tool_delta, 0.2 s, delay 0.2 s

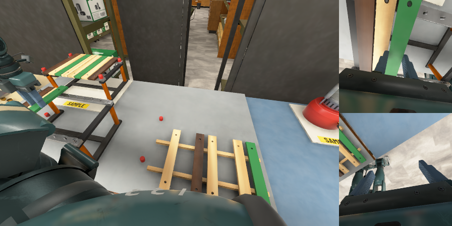R 477 259 -8, 0 100 0, 87 0 -49, 110. L -499 336 393, 0 100 -1, 98 0 -22, 34. Base. Head 30 45. Camera 518, 0 70 71, 100 0 0

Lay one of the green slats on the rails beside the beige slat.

R500500500 L499500509500500500466 B500500500
